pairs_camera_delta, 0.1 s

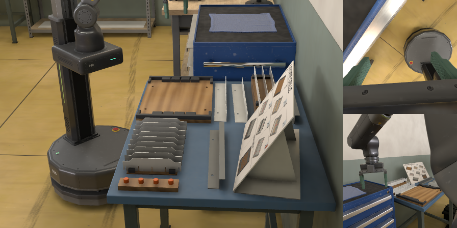R 24 -487 2336, 3 89 45, -76 31 -58, 110. Base. Camera 853, -3 -89 -45

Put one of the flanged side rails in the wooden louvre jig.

position x=-1 y=+1 z=+0 rotation rx=+0.1 ry=+0.1 rz=+0.0 | base forward=+11 left=-15 turn_left=+1.5
